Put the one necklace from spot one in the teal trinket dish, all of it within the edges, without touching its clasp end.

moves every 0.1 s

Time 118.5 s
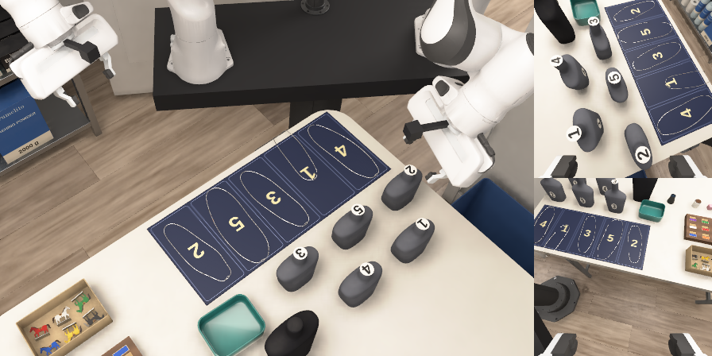C556 R421706439547580463439498421080e463626551 L578720408450586487468496595080e623633523

R500500500500500500460
R502500500500499501460
R504500499499498501460
R513501498496493504500
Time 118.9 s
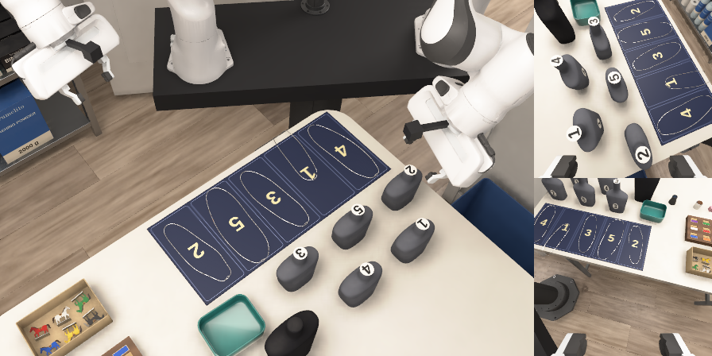C556 R422706439546580463441496419053e463626551 L578720408450586487468496595080e623633523

R523503496493487508460
R536504495491481511480
R544507495489477514500
R548509496488474515500
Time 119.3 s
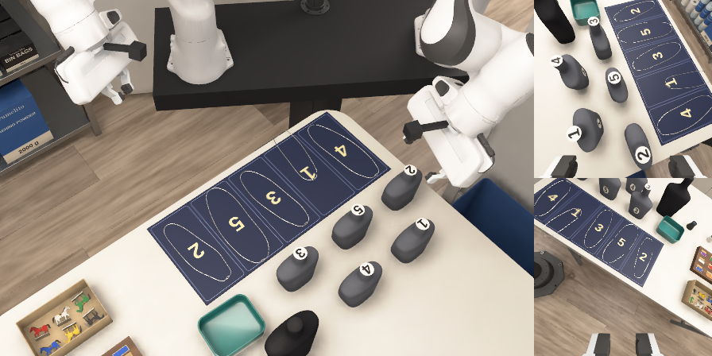C556 R439708437543583464472475408022e465627557 L578720408450586487468496595080e623633523

R549511498488472515500
R548513499488472515500
R548514501489472515500
R548516503489472514500
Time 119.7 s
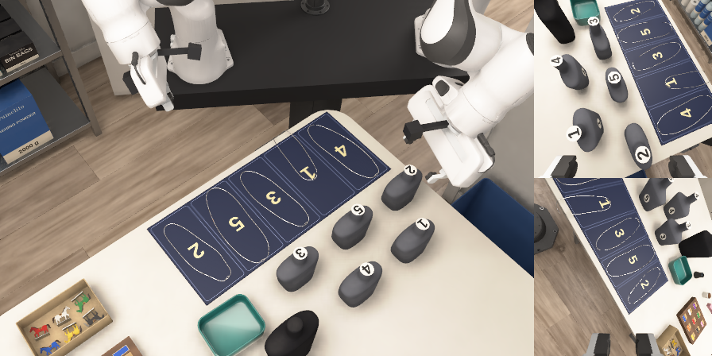C556 R460714437538586467520457412022e465629561 L578720408450586487468496595080e623633523

R547519504489472514500
R546520506490472514500
R545522508491472514500
R544523510491471514500
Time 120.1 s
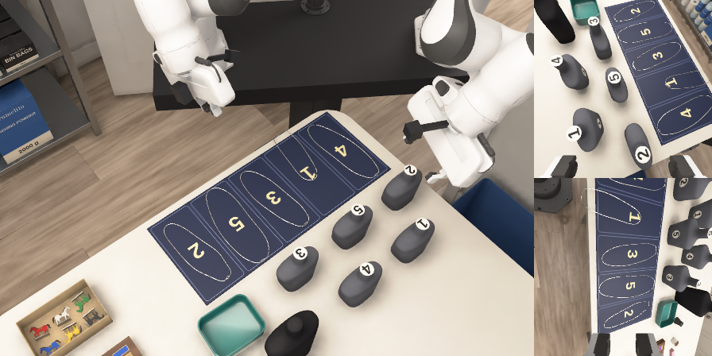C556 R478722439534589469559454434022e463628561 L578720408450586487468496595080e623633523

R543524512491471513500
R541526513491471513500
R539527515492470513500
R538529517493470513500
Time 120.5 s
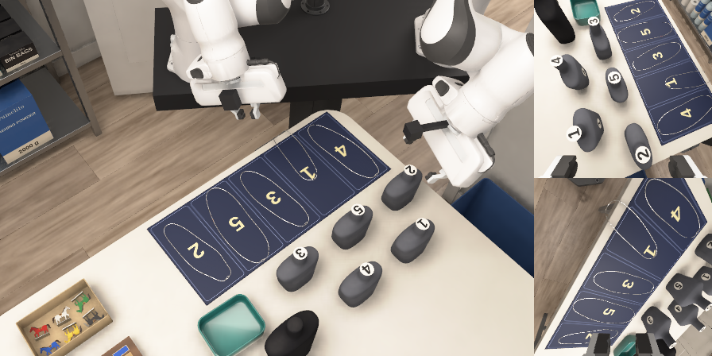C556 R498735446528592472592466480022e461627554 L578720408450586487468496595080e623633523

R536530519493470512500
R534532521493470512500
R531533523493470512500
R528532525494470511500
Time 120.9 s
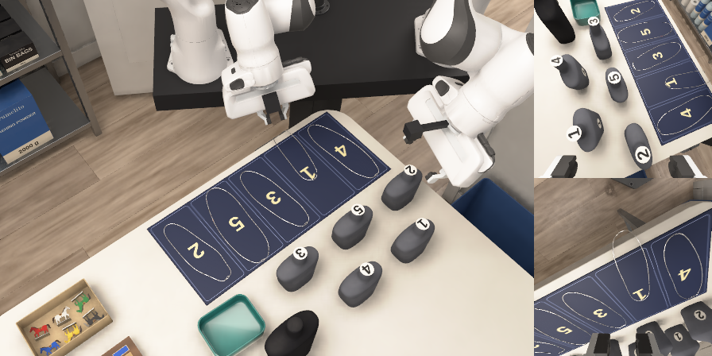C556 R512749456523594474595484528022e465625542 L578720408450586487468496595080e623633523

R524532526495471511500
R518528523496475509500
R513522519497481507500
R508514513498488504500
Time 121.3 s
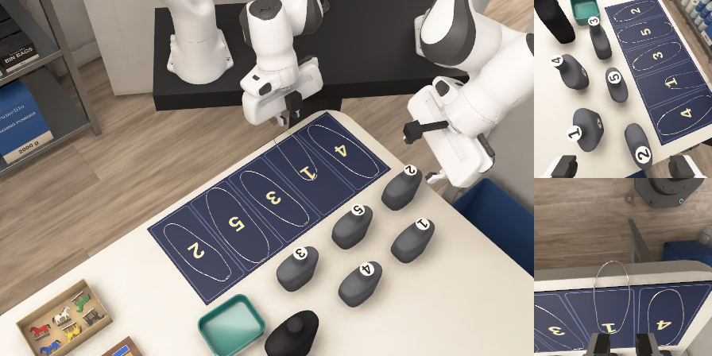C556 R519760465519595476580499560022e471627531 L578720408450586487468496595080e623633523

R504507508499494502500
hold
R500500500500500500500
hold
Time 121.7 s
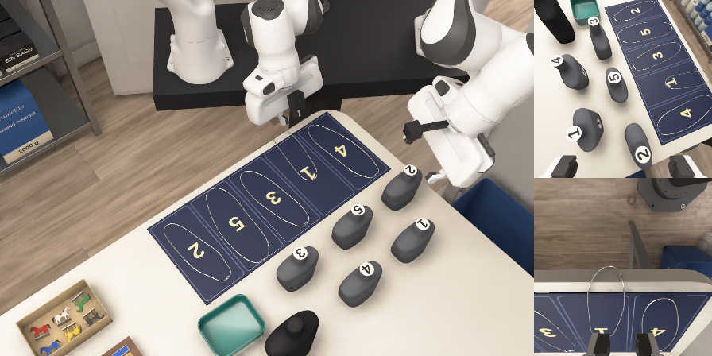C556 R520761466519595476578500562022e473627529 L578720408450586487468496595080e623633523

R501500500
hold
hold
R500502499
R500507499
